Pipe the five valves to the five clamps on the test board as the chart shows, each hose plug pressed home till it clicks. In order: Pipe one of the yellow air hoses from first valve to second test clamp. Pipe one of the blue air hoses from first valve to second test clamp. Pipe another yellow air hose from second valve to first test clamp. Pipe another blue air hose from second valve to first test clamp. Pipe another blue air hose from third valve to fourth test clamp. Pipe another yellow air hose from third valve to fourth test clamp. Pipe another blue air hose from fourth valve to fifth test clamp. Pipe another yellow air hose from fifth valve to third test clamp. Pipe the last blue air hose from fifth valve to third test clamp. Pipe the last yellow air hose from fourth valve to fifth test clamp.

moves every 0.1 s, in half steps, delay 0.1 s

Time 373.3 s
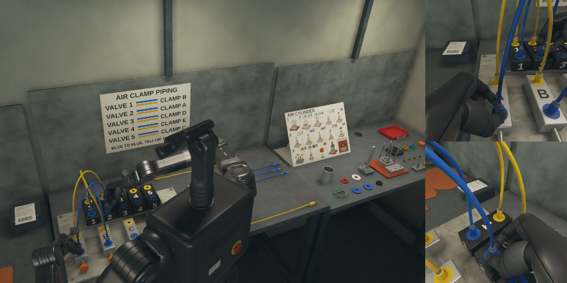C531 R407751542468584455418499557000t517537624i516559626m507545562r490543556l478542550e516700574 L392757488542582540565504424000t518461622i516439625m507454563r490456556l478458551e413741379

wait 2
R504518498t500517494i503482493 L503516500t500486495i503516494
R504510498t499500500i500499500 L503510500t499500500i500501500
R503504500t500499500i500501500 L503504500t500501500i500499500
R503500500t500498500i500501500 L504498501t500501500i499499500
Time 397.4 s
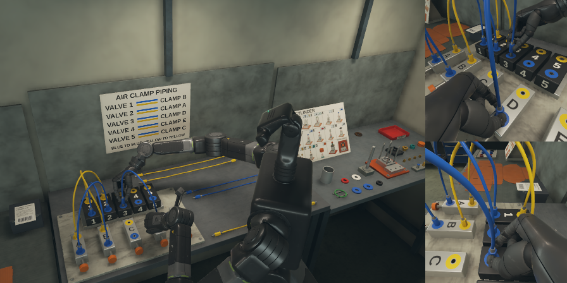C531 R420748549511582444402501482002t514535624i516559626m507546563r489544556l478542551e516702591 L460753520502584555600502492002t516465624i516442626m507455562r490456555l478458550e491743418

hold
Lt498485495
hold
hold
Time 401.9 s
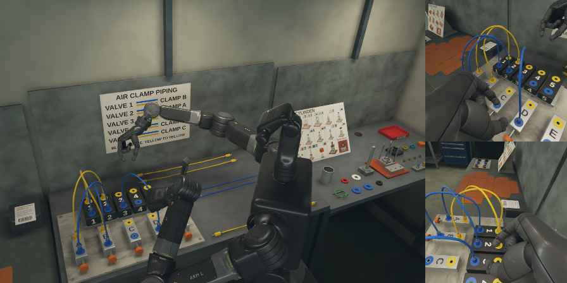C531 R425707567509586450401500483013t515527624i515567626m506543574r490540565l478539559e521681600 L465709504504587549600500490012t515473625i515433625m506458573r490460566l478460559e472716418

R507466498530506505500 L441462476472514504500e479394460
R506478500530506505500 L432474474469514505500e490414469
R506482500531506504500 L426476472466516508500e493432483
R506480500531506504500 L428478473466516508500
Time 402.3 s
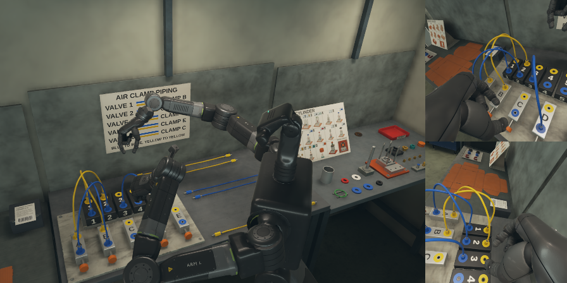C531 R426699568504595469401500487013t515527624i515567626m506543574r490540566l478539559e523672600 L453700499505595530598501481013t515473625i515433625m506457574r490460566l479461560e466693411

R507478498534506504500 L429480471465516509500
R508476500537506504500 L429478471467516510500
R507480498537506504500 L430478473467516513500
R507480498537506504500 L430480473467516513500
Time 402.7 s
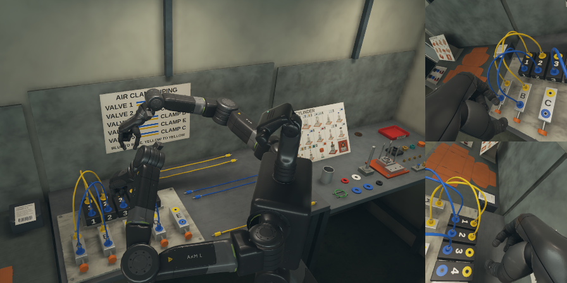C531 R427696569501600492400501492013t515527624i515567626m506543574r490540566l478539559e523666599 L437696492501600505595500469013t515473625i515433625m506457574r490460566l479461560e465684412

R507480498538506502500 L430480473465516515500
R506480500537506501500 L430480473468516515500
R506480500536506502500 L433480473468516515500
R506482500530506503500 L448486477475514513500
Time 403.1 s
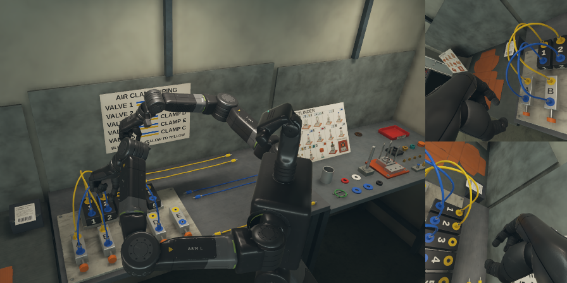C531 R428692571500598519400501497013t515527624i515567626m506543574r490540566l478539559e521660596 L421692486491598481591500458013t515473625i515433625m506457574r490460566l479461560e464677415

R507488498521504500500e496476486 L462488482481510510500
R504492498513502501500e497482489 L480492490
Re497494495
R501498499500500500500 L503500500500500503500
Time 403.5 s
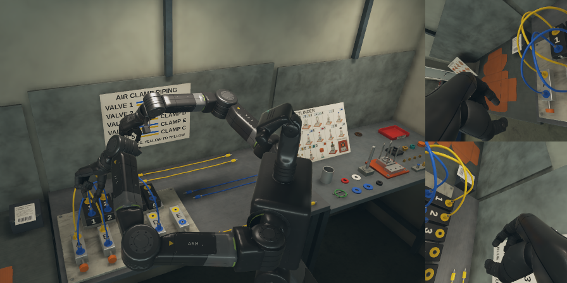C531 R428689571500594535400500500013t515527624i515567626m506543574r490540566l478539559e521655594 L412689482483593468588499452013t515473625i515433625m506457574r490460566l479461560e464673417

hold
hold
B500499497
B500495488
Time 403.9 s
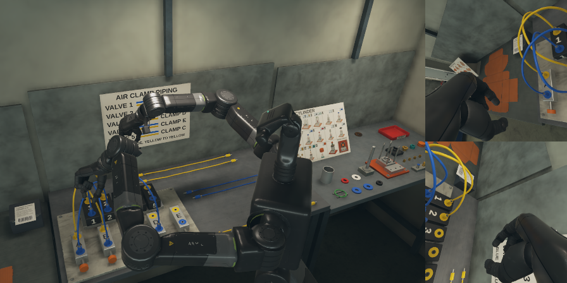C531 R428689571500594535400500500013t515527624i515567626m506543574r490540566l478539559e520655594 L412689482482593468588500452013t515473625i515433625m506457574r490460566l479461560e464673416

B500490476
B499484464
B499479452
B498475442
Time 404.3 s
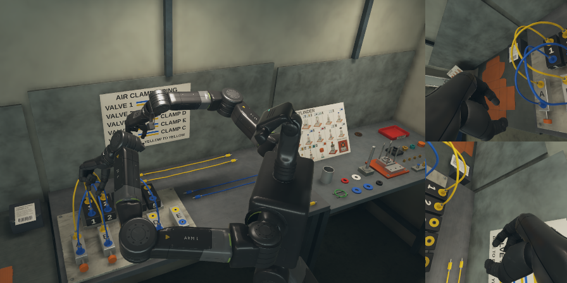C531 R435689583503594535400500506013t515527624i515567626m506543574r490540566l478539559e529655600 L413690495480593470584500446013t515473625i515433625m506457574r490460566l479461560e461673427

B498472435
B498470430
B497468425
B497468424
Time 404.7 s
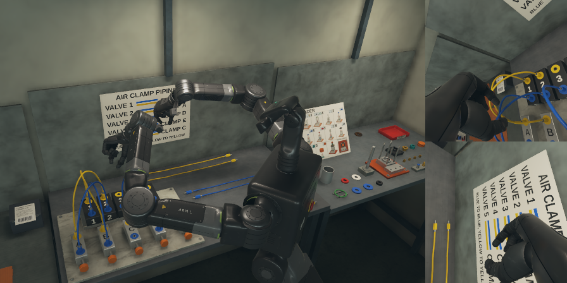C531 R462689617509594534403500526013t515527624i515567626m506543574r490540566l478539559e557655615 L423689536475593474572500431013t515473625i515433625m506457574r490460566l479461560e457673458

B497468426
B497470429
L500498497500500500500 B498472433
B499475442
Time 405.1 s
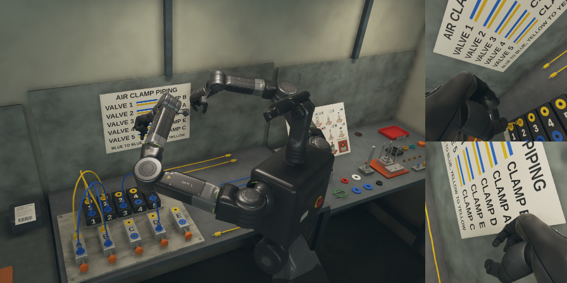C531 R501689650516594531412500547013t515527624i515567626m506543574r490540566l478539559e593655626 L445689579470593480555500416013t515473625i515433625m506457574r490460566l479461560e460673496

L497498495 B499479451
B499484462
B499489474
B500494487
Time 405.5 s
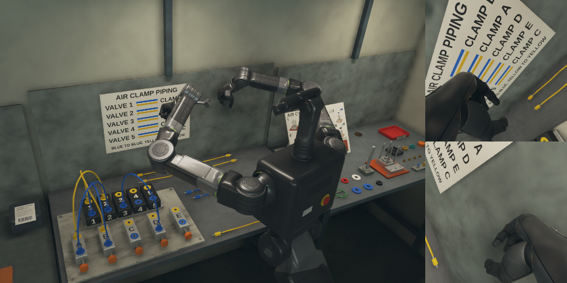C531 R531689666521594528420500560013t515527624i515567626m506543574r490540566l478539559e617655629 L464689605467593485541500409013t515473625i515433625m506457574r490460566l479461560e466673520

hold
hold
hold
hold
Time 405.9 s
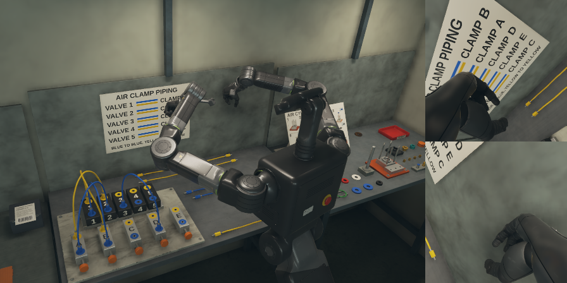C531 R535689668522594528421500561013t515527624i515567626m506543574r490540566l478539559e621655629 L467689608467593486539500408013t515473625i515433625m506457574r490460566l479461560e468673524

hold
hold
hold
hold
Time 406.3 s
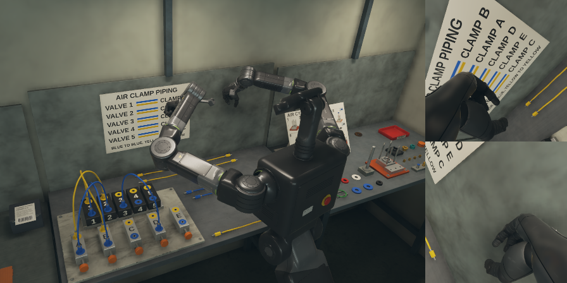C531 R535689668522594527421500561013t515527624i515567626m506543574r490540566l478539559e621655629 L467689608467593486539500408013t515473625i515433625m506457574r490460566l479461560e468673524

R500500497 L497500497
R500512497505500497500 L486514501499502507500
R500528497511502491500 L470530503495506514500
R497546497519504485500 L454552507493510523500
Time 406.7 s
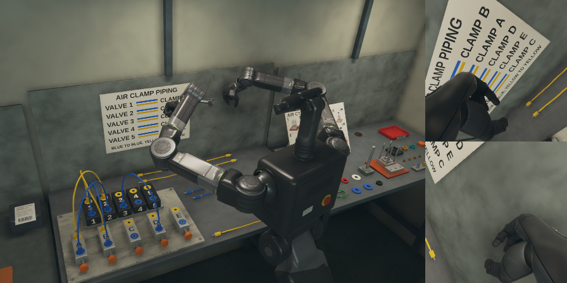C531 R535690668522593529421500562013t515527624i515567626m506543574r490540566l478539559e621656629 L466690609465593486539500408013t515473625i515433625m506457574r490460566l479461560e468674524

R496560496523504480500 L435566509490512529500
R496568496524504479500 L430576510489514533500
R496570496526504480500e462514498 L428576511491516535500
R498574496527506479500 L433576509491514535500
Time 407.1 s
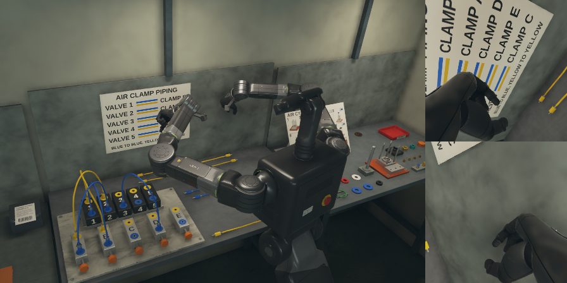C531 R535702668535584541423501564013t515527624i515567626m506543574r490540566l478539559e616658629 L453703611447583483531501405013t515473625i515433625m506457574r490460566l479461560e466680522

R498580496527506479500 L437576508492512530500
R499592499526504480500 L444584509493512526500e500536494
R500602500522504482500 L452594508494510522500e503540497
R503606500515504486500 L462600506497508519500e506546500
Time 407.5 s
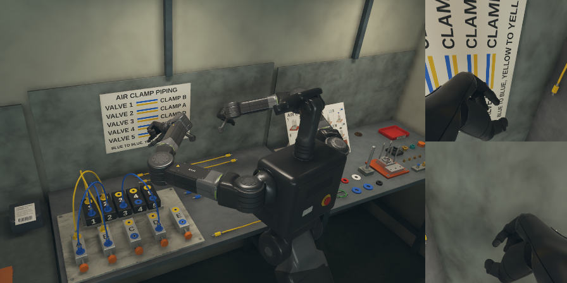C531 R534719669548569554425500567013t515527624i515567626m506543574r490540566l478539559e606664629 L439719614429568484522500402013t515473625i515433625m506457574r490460566l479461560e465687520

R504606498511502491500 L471604506498508514500e509550502
R504604498509502492500 L475604504499506510500e513550506
R504602498508502494500 L478602504499506510500e518552510
R503582500507500495500 L482582502500504508500e516544512
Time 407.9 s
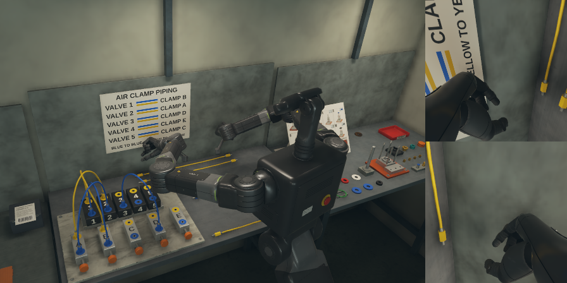C531 R535741669555560558427500568013t515527624i515567626m506543574r490540566l478539559e598676628 L431741615421560486517500401013t515473625i515433625m506457574r490460566l479461560e467697520

R503558500505500497500 L487558502500504506500e513532512
R503530497 L494528500500502503500
L499508499
hold
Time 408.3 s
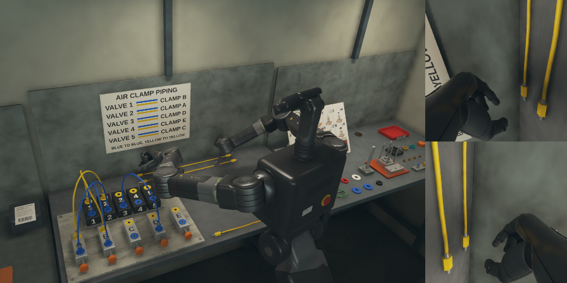C531 R535754669557556560428500569013t515527624i515567626m506543574r490540566l478539559e593685626 L428754616418556488514500401013t515473625i515433625m506457574r490460566l479461560e470704522

hold
hold
hold
R503498500
R503498503 L503494500
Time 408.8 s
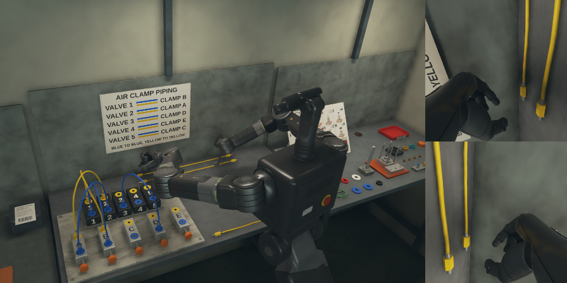C531 R535754669557556560427500569013t515527624i515567626m506543574r490540566l478539559e593685626 L428755616418556488514500401013t515473625i515433625m506457574r490460566l479461560e470704522

hold
hold
L503498500
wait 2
R499520510500506500500 L499518513501498501500
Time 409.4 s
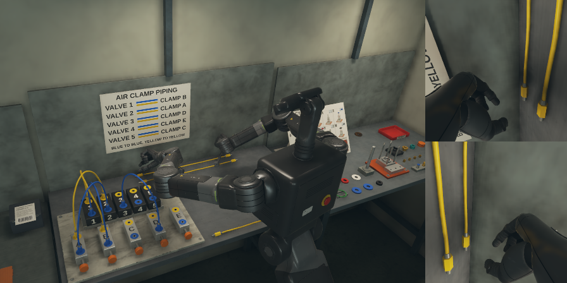C531 R535755670557556560427500569013t515527624i515567626m506543574r490540566l478539559e594685626 L428754616418556488514500401013t515473625i515433625m506457574r490460566l479461560e470704522

R497542521501510501500 L497540527
R496554526501512501500 L498554536501498501500
R497552524501510501500e480558480 L497552530503498500500
R499548513501506501500 L501548517
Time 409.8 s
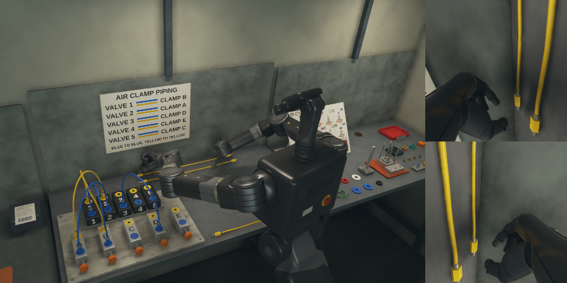C531 R535762673560556557432499573013t515527624i515567626m506543574r490540566l478539559e590692624 L427762621418556487516501401013t515473625i515433625m506457574r490460566l479461560e476708529

R503542503 L502542504501500501500
R501528499 L501530499
R503520497 L503522497
R501512499 L501512496
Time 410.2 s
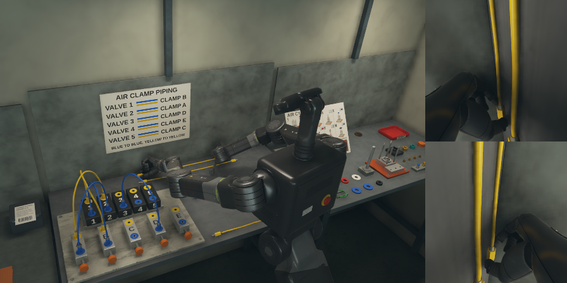C531 R535771675562556556434499575013t514527624i515567626m506543574r490540566l478539559e587700621 L427771624418556487516501401013t514473625i515433625m506457574r490460566l479461560e482713534

hold
Rt502500501 Lt503501500
Rt503500501
Li501502500
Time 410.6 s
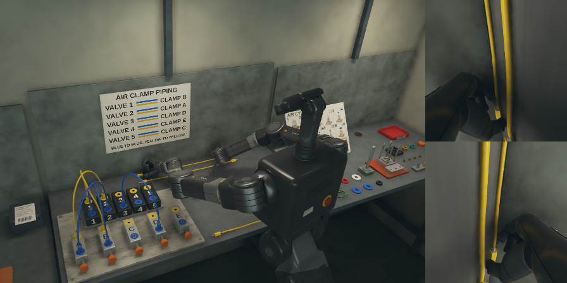C531 R534771675562555556434497575013t513527624i515566626m506543574r490540566l478539559e587701620 L427771624418555488516502401012t513472624i515432625m506457574r490460566l479461560e483714534

R503508497t503504500i501494500 L500508497t503496500i501505500
R503506497t502506500 L500506497t502496500
R501504499i501493500 L500504497t502495500i501505500
R503504500t502505500i501491499 L500504497t502496500i501507500
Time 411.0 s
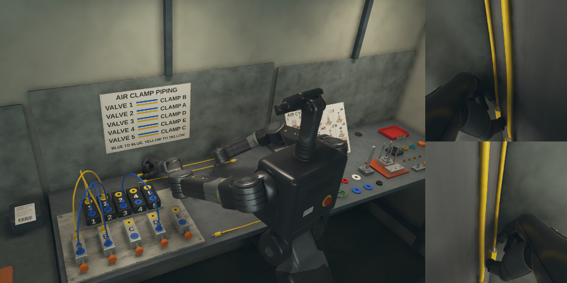C531 R534771675561555556434497575009t513530625i515566626m506543574r490540566l478539559e587701620 L427771624418555488516502401010t513470624i515434626m506457574r490460566l479461560e483714534

R504504498t501505500i501491499 Lt502496500
R505502497t501505500i501490499 L500502494t501496500i501508499
Rt501505500i501490499 L500502494t501496500i501510499
Rt502512496i503483494m500500499r500500499l501500499 Lt501496500
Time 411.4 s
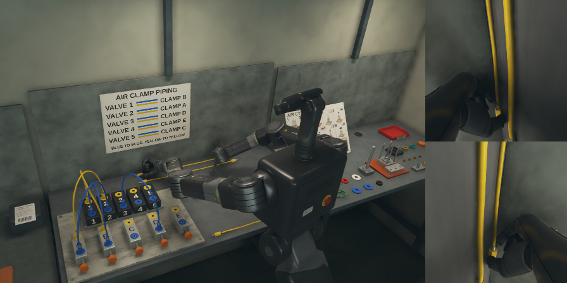C531 R534771675561556556434498575004t514534625i515562627m506544574r490540566l478539559e587701620 L427771624418555488516502401005t514466624i515437626m506457574r490460566l479461560e483713534

Rt503524490i505472488m500500497r500500497l501500497 L500500494t502494498i502510497
Rt505533483i508464480 Lt503481493i504522491m500500498r500499498l500500498
Ri507466482m500500497r500500497 Lt504470486i506532484m500500497r500500497
Rt505533484i507465482m500500497r500500497l501500498 Lt505467484i507533483m500500497l501500497
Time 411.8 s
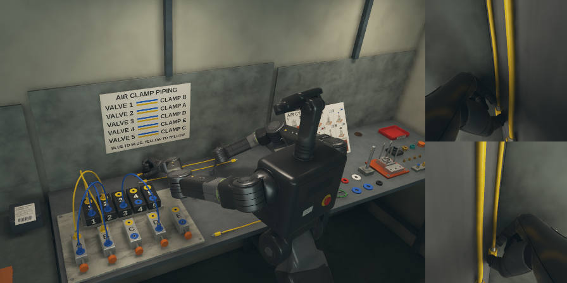C531 R534771675561556556434498575000t514536624i516559626m506544571r490540563l479539557e587701620 L427771624418556488516502401002t514465624i516441626m506456573r490460565l479461559e482713534

R503502497m500500497l501501498 Lm500500497r500500497
Rm500500497r500500497l500501498 Lm500500497r500500497l501499497
Rm500500497r500501497l500500498 Lm500500497
Lm500500497r500500497l500500498
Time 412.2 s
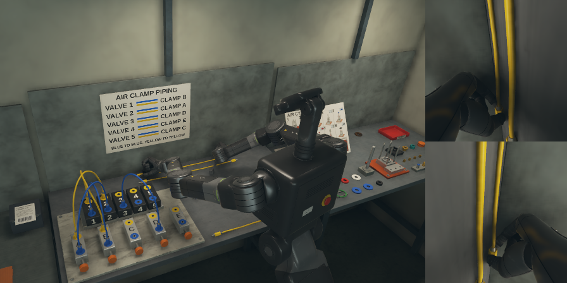C531 R534771675561556556434498575000t515536624i516558626m506544568r490540560l479540554e587701620 L427771624418556488516502401000t515464624i516441626m506456569r491460561l479461555e482713534

Rm500500497r500501498l500501498 Lm500500497l500500498
R503500497 L501498496m500500497r500500497l500500498
R504488496m500500497r500501498l500501498 L501486496499500499500
R503472494496500499500 L500470497498500496500m500500497r499499498l500499498
R502450489490500505500t503531486i506469485m500501498r500501499l500501499 L497448495499500489500t503471487i506529486
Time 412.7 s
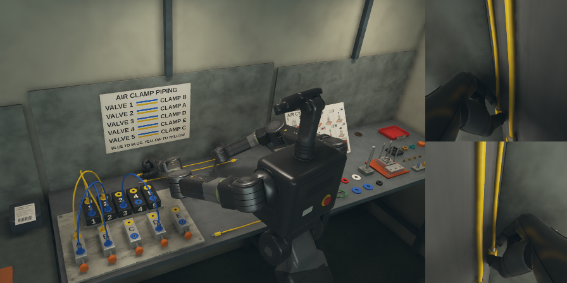C531 R534771675561556556434498575001t515535624i516558626m506544564r490541557l478541552e588700621 L427770623418556487516501401000t515464624i516441626m507456565r491460558l479460553e481713533

R505438480485498514500t501524490i504477490r500501499l500501499 L497436489502500480500t501479491i504522491m500499498
R505426470480498520500t500519493i503482493m500501499 L493426483503502473500t500484494i503517494m500499498r500499499l500499499
R504418463476498524500t501519493r500501499e551440530 L495418482504502466500t501480492i504520492
R500416457475498525500t502522492i503478491e555444525 L493416478505502464500t502476490i504524490r500498499
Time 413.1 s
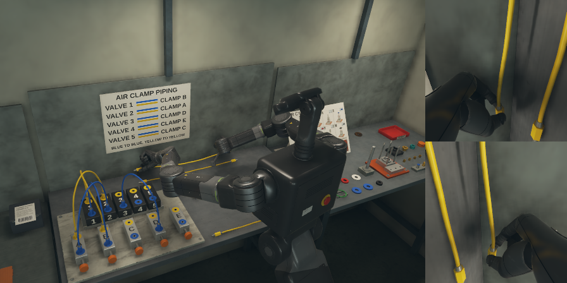C531 R534759671556566551433500574002t515535624i517558626m506545563r490542556l478542551e595691626 L426759622426566488515500401001t515464624i516441626m507455563r490459557l479459551e474706528

R499418453475498528500t503526489i505475489e552448520 L494416476506502463500t502473489i504527488
R497422449473498527500t503529487i505472487e550458516 L494424473506502463500t503471486i503530485m500500501
R493422448473498527500t504532485i506469485 L497424473506502463500t504468484i507532483
R493430445473498527500t504535483i507467482 L500430470505504461500t504470486i506529486
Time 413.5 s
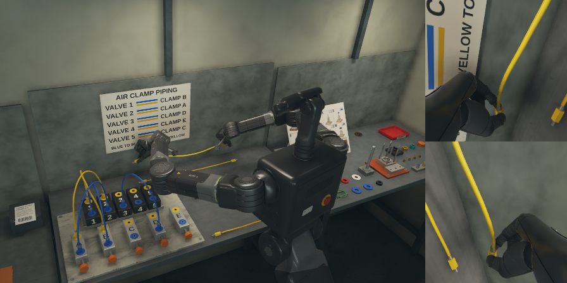C531 R533743661540583538431500573002t515535624i516558626m506545562r490543555l478542550e607680631 L425743617445583492514500401001t515464624i516441626m507455562r490457556l478459551e467697520

R491432444473500527500 L500430470505504461500t503475489i504524489
R491436441472500526500t504532486i506470485 L500436467504502463500t503472487i505527487e490470481
R488440438472498526500t504533484i506469484 L502438464504502463500t503473488i505526488e491470484
R487444437473498527500t505535483i507468483 L504442463504502463500t501481493i503518493m500500499r500499499l500499499
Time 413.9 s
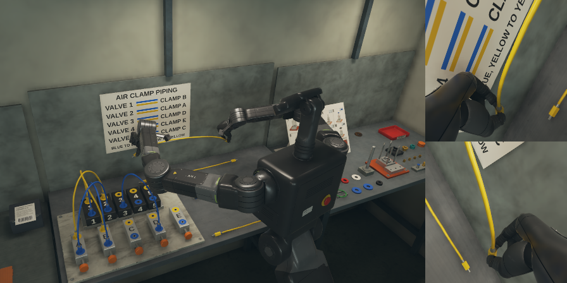C531 R530730649523595522431500572001t514535624i516557626m506545562r490543555l478542550e615676632 L426730612469595496511500401001t515464624i516441626m507455563r490457556l478459551e463691515

R484446437473498527500 L504448463504502463500t501483494i502517494l500499500
R482450436473498527500t504532485i506470485 L504450463504502463500t501485495i502515495
R482454436473498524500t503528488i505475489 L505454461504502463500t502484494
R482460433473498524500t502520492i503482493r499501500e510496501 L509460460504502463500t502482494i503517494m500500501
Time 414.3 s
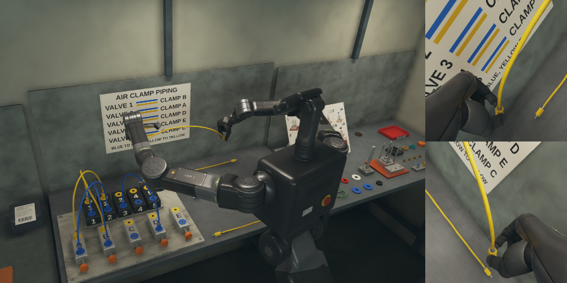C531 R526719635503600504429500571001t515535624i516557626m506545562r490543555l478542550e620675633 L427719604495600499510499400002t515465624i516441626m507455562r490457555l478458550e462686512

R481462432472496526500t502518493i503484494 L510462458504502463500t502484494i503515494
R479466433473498527500t502518494 L509466457504504463500
R478472432472498526500 L510470456502504462500t501484494
R476476430472498526500 L513474455502502462500i502515495
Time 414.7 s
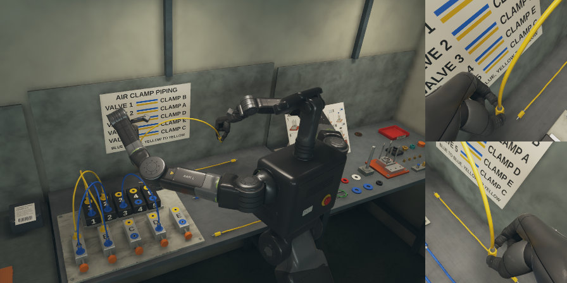C531 R520711621485598484428500570002t515535624i516558626m506545562r490543555l478542550e622675633 L429711596522598501508500400002t515465624i516441626m507455563r490456555l478458550e461684510

R475480429472496526500 L513478455502502462500
R473486428472496526500 L513486453502502462500t502480492i503518493r500500501
R475488429472498526500 L513488453502504464500t502484494i502515494
R480492442477500523500e494526500 L512492460503502470500t502483494i502517494
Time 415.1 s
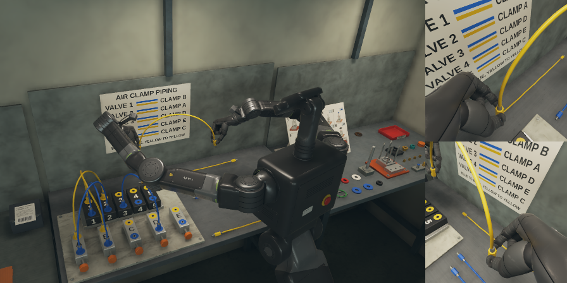C531 R514707605468588465427500568002t515534625i516558626m506545562r490543556l478542550e621680633 L432707587548588502506500400002t515464624i517441626m507455563r490456555l478458551e460684508

R486496458484498515500 L511494470502502477500t502484495i501515495
R494498476492498509500
L507496495
R503498500499500501500
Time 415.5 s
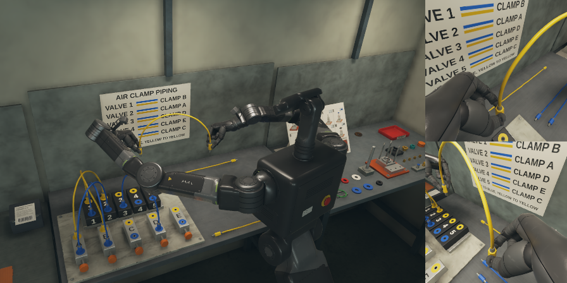C531 R510706596459579455426500567002t515534625i516558626m506545562r490543556l478542550e619685633 L434706580562579503504500400002t515464624i516441626m507455563r490457556l478458551e460686505

hold
hold
R503496500
hold
L506498500
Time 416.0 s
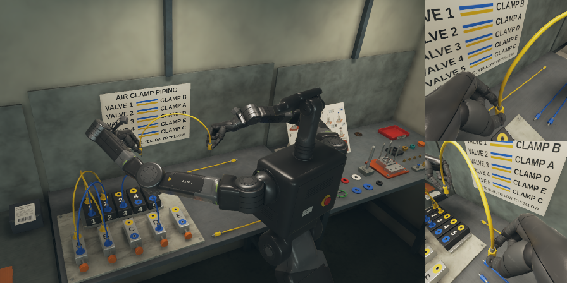C531 R509706596458579454426500567002t515534625i516558626m506545562r490543556l478542550e619685633 L434706580561579502504500400002t515464624i516440626m507455563r490457556l478458551e460687505

hold
hold
hold
B499501499
B498506496
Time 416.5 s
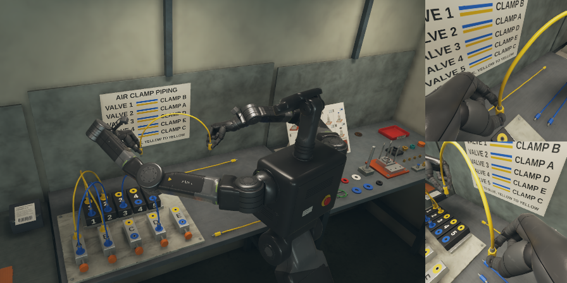C531 R509706596458579454426500567002t515534625i516558626m506545562r490543556l478542550e619685633 L434706580561579502504500400002t515464624i516440626m507455563r490457556l478458551e460687505

B496512491
B493519487
B491526483
B489532478
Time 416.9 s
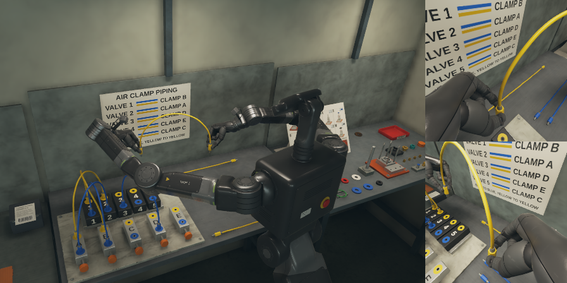C531 R509706594457578455428500569002t515534625i516558626m506545562r490543556l478542550e620685628 L434706580561579501502500400002t515464624i516440626m507455563r490457556l478458551e457687504

B487537474
B485542471
B484547468
B482551464
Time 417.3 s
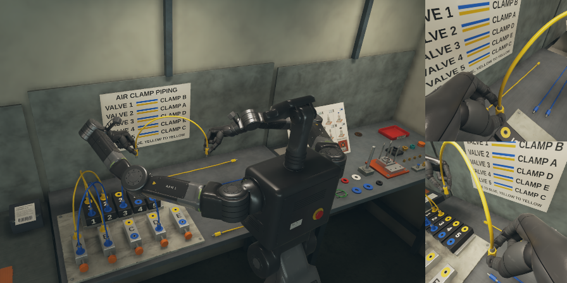C531 R506706585454578459433500574002t515534625i516558626m506545562r490543556l478542550e619685611 L429706577561579496494500400002t515464624i516440626m507455563r490457556l478458551e447687499

B481554462
B480558460
B480560459
Rt502519493i502485495 B479563456
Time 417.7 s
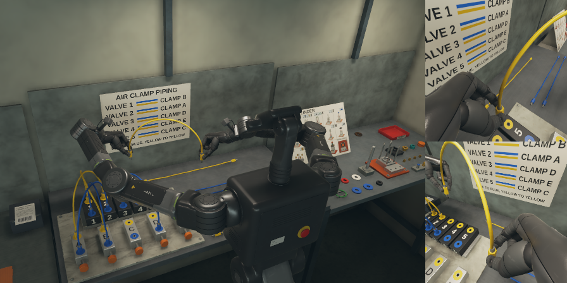C531 R500706573450579464442500581002t515534625i516558626m506545562r490543556l478542550e615685586 L423706574560579489483500401002t515464624i516440626m507455563r490457556l478458551e432687495

L501498499 B479564455
B479563456
B479563457
Ri502483494 B479563457
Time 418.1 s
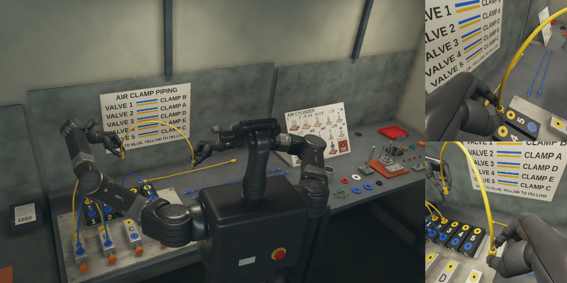C531 R491706560445579471453500588002t515535624i516559627m506545562r490543556l478542550e607685557 L416706571559579481470500405002t515464624i516440626m507455563r490457556l478458551e414687492

B480561457
B481558459
B481555462
B482551465
